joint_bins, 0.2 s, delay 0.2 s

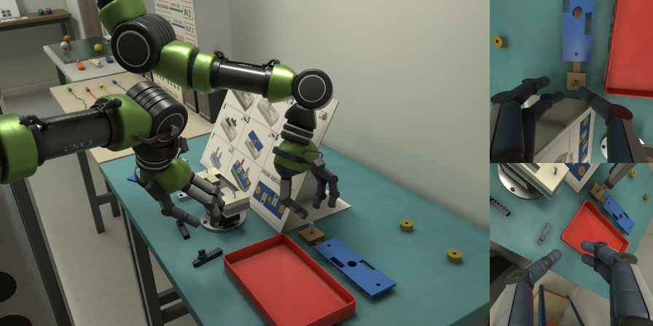R joints -29 -43 126 23 -75 57, 232 -130 132, 49 -1 -87, 68 -62 39, 29, tips 0 -24 145, 12 23 147, -12 23 147. L joints -36 20 61 24 -99 36, 456 -107 76, 19 -13 -97, -98 -7 -19, 30, tips 0 18 146, 12 -40 147, -12 -18 147. Torso joints 795. Base. Camera 88 -821 584, 28 85 -45, 93 -35 -7

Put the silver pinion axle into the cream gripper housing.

128 128 128 128 128 128 60 128 128 128 128 128 128 128 128 128 127 133 112 128 139 124 60 128 128 128 128 128 128 128 128 128 128 128 128 128
